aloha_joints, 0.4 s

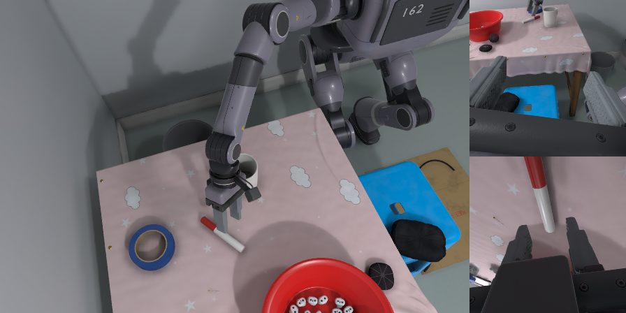R joints -46 130 -13 57 -10 40 -84, 493 -676 68, 42 -13 -90, -54 76 -36, 44. L joints 48 40 -20 110 118 -74 130, 406 109 250, -2 -97 -23, -97 8 -24, 94. Torso joints 128. Camera 805 -706 899, -50 10 -86, 29 95 -6
[0.838, 0.691, -0.352, 1.916, 2.052, -1.289, 2.270, 1.00, -0.800, 2.270, -0.230, 0.987, -0.171, 0.704, -1.463, 0.47, 0.128]

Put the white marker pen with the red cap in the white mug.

[0.836, 0.691, -0.351, 1.916, 2.052, -1.288, 2.269, 1.00, -1.008, 2.209, -0.079, 0.824, -0.135, 0.722, -1.539, 0.31, 0.128]
